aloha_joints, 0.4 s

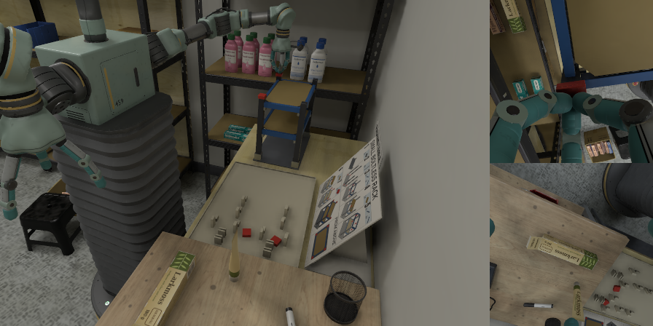R joints 138 82 -105 118 -134 155 64, 308 -437 418, 0 0 -100, 0 100 0, 142, tips 0 -82 147, 71 41 147, -71 41 147. L joints 123 75 -119 58 -126 120 -125, 399 683 327, 0 0 -100, 42 -91 0, 1, tips 0 10 144, 7 -4 144, -7 -4 144. Torso joints 499. Base. Camera 798 -715 781, -31 77 -57, 92 39 3
[2.154, 1.318, -2.072, 1.013, -2.205, 2.099, -2.187, 0.00, 0.000, 0.010, 0.144, 0.007, -0.004, 0.144, -0.007, -0.004, 0.144, 2.410, 1.437, -1.834, 2.062, -2.333, 2.701, 1.119, 1.00, 0.000, -0.082, 0.147, 0.071, 0.041, 0.147, -0.071, 0.041, 0.147, 0.499, 0.000, 0.000, 0.000]

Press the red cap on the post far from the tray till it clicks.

[2.106, 1.323, -2.056, 1.016, -2.171, 2.050, -2.159, 0.00, 0.000, 0.000, 0.140, -0.006, 0.004, 0.136, 0.007, 0.004, 0.136, 2.403, 1.431, -1.830, 2.060, -2.326, 2.693, 1.129, 1.00, 0.000, -0.082, 0.147, 0.071, 0.041, 0.147, -0.071, 0.041, 0.147, 0.499, 0.000, 0.000, 0.000]
